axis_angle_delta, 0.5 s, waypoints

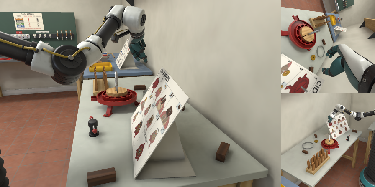R 579 -545 301, 36 -34 -87, 73 69 3, 46, tips 15 16 125, 24 77 126, 6 77 125, -10 40 66, -22 39 59. Base. Camera -315 -817 454, 90 28 -33, 30 -95 0

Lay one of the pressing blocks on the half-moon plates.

position: -0.6 -4.5 2.5; rotation: -0.13 -0.25 0.96 24.7; gripper: 4.6; thumb: 0.0 -0.1 0.0; middle: 0.0 0.0 0.0; ring: 0.0 0.0 0.0; little: 0.0 0.0 0.0
base: 0.0 0.0 0.0
